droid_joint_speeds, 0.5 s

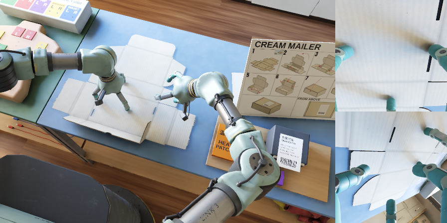R joints 69 40 -86 75 124 -58 -40, 592 -157 85, 15 60 -78, 20 76 62, 74, tips 0 -44 146, 39 22 146, -39 23 146. L joints 73 11 -99 67 104 -86 21, 552 44 16, 0 -1 -100, -46 89 0, 125, tips 0 71 146, 60 -36 146, -62 -36 146. Torso joints 347. Base. Camera 166 -278 921, 39 11 -92, 29 -96 1

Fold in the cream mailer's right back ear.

[-0.05, -0.09, 0.03, -0.21, 0.01, -0.04, -0.08, 0.48, 0.000, 0.000, 0.000, 0.000, 0.000, 0.000, 0.000, 0.000, 0.000, 0.00, 0.00, 0.00, 0.00, 0.00, 0.00, 0.00, 0.08, 0.000, 0.002, 0.000, 0.005, 0.000, -0.001, -0.002, -0.002, 0.000, 0.000, 0.000, 0.000, 0.000]
